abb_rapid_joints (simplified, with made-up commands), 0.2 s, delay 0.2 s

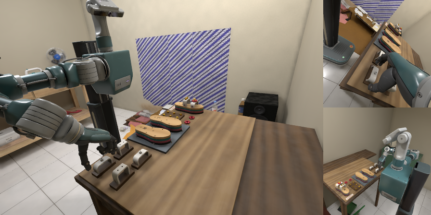R joints 87 104 -94 110 125 -76 -84, 315 -389 58, 1 -1 -100, 13 99 -1, 71, tips 15 4 124, 24 89 125, 6 90 125, -10 40 66, -21 39 60. Torso joints 632. Base. Camera 698 -644 390, -44 81 -39, 89 45 -9
MoveAbsJ [87.3,104.3,-94.2,109.8,124.7,-76.3,-83.7], v10, fine, tool0;
g_MoveTo 70.9;
Set_thumb [15.4,3.5,124.2];
Set_index [23.9,89.3,125.3];
Set_middle [6.4,89.6,125.4];
Set_ring [-9.8,40.3,66.2];
Set_little [-20.8,39.1,59.8];
Set_torso [631.9];
Set_base [0.0,0.0,0.0];

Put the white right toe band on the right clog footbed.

MoveAbsJ [85.9,103.7,-96.3,109.3,124.4,-73.6,-85.7], v50, fine, tool0;
g_MoveTo 52.7;
Set_thumb [15.5,12.6,124.3];
Set_index [23.9,83.6,125.3];
Set_middle [6.4,84.2,125.5];
Set_ring [-9.9,39.6,65.7];
Set_little [-20.8,39.1,58.8];
